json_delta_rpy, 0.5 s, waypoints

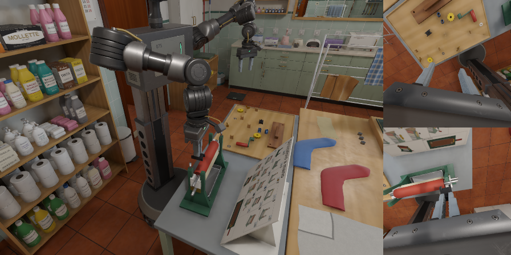R 570 -276 1140, 0 0 -100, 36 -93 0, 9. L 347 391 1230, 0 0 -100, -40 -92 0, 58. Base. Camera 948 -690 1614, -58 60 -55, 73 69 -3

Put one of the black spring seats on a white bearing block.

{"right": {"position": {"x": -3.9, "y": -4.7, "z": -47.1}, "rotation": {"roll": 0.0, "pitch": -0.1, "yaw": -0.5}, "grip": 0.00}, "left": {"position": {"x": 0.5, "y": -1.1, "z": 0.2}}}
